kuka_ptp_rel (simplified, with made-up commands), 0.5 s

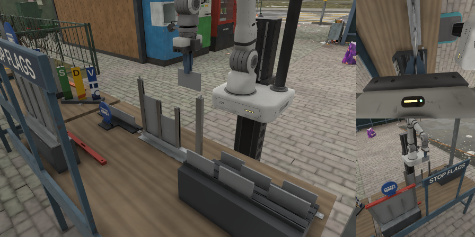R joints 3 3 114 0 63 -92, 466 -18 1166, 0 1 -100, -100 1 0, 5. Torso joints 553. Base. Camera 1111 521 1415, -64 -60 -48, -67 74 -3

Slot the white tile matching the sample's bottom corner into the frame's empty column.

PTP_REL {A1 1.04, A2 0.18, A3 0.34, A4 0.26, A5 -0.25, A6 -1.06}
GRIP(0.0)
